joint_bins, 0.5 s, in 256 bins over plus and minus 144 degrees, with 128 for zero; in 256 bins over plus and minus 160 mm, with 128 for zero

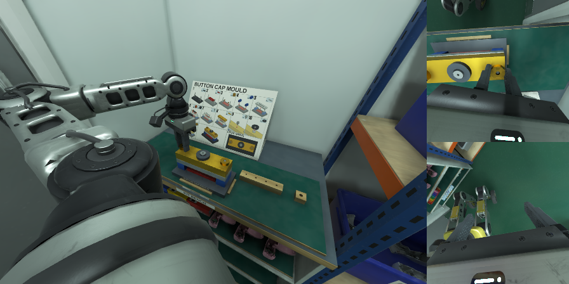R joints 150 89 -106 143 -52 114 -118, 200 -299 1053, 0 0 -100, 0 -100 0, 110. L joints 84 119 -78 125 96 -94 -160, 211 479 946, 0 0 -100, -23 97 0, 29. Torso joints 362. Base. Head 58 35. Camera 86 74 1252, 43 69 -58, 85 -53 0

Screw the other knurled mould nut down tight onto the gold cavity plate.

128 128 128 128 128 128 128 255 127 128 129 128 128 129 161 93 128 128 128 128 128 128
